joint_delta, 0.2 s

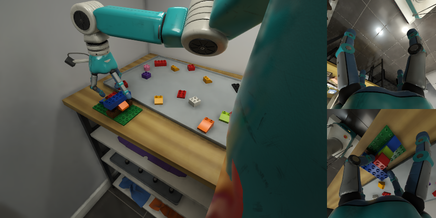R joints 36 33 -23 69 43 -94 108, 515 -358 81, -1 0 -100, -3 -100 0, 44, tips 0 -28 123, 86 0 116, 0 29 123, -89 0 114. L joints -55 49 40 137 -113 93 -88, 99 518 185, 0 0 -100, 0 -100 0, 126, tips 0 73 123, 73 0 123, 0 -73 123, -73 0 123. Torso joints 591. Base. Head -58 40. Camera 121 -72 375, 41 -65 -64, -85 -53 0

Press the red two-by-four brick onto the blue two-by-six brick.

R470552526572531462468501t500499500i508500494m500500501r494500495 L499499500501500500500500 B500500500
